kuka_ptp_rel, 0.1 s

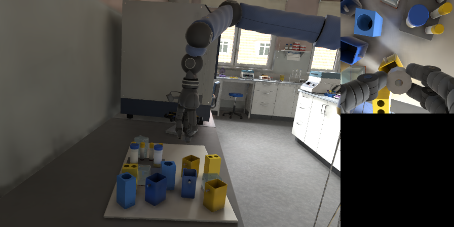R joints 102 22 -114 94 -69 9 -122, 807 -63 178, 0 1 -100, 22 -98 -1, 23, tips 0 -24 175, 15 21 178, -15 23 177. Torso joints 831. Base. Camera 922 786 463, -6 -97 -24, -100 4 7

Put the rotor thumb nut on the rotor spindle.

PTP_REL {A1 0.46, A2 2.37, A3 -0.73, A4 1.01, A5 0.24, A6 -0.04, A7 -1.01}
GRIP(8.8)
SET_torso({t1 2.3})
